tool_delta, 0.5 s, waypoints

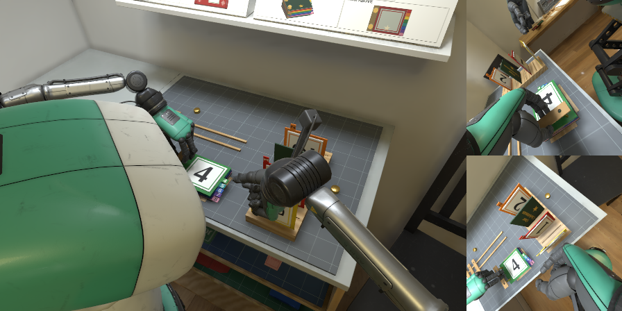R -6 472 388, -72 44 53, 58 80 13, 4, tips 15 33 124, 15 61 126, 7 43 74, -10 40 66, -22 39 60. L -177 592 593, 1 100 0, -86 1 51, 20, tips 15 -29 124, 23 -64 125, 6 -63 126, -10 -43 56, -22 -41 52. Base. Camera 667, -4 71 70, 100 6 0

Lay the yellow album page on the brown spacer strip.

R513515434486469439500t500499500i500500500m500500500r500500500l500500500 L500500500500500500485t500491498i500503499m499505498r500500500l500500501 B500500500
